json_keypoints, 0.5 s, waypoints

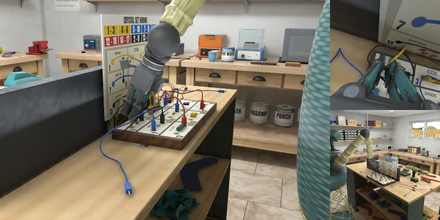R 662 26 959, 42 10 -90, 27 -96 2, 11. Base. Camera 51 684 1219, 57 -77 -27, -80 -60 2
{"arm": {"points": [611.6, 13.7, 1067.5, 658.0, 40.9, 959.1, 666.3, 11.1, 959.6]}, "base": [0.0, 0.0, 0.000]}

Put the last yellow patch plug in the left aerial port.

{"arm": {"points": [611.9, 15.0, 1061.9, 659.4, 37.8, 953.6, 665.4, 16.5, 954.0]}}
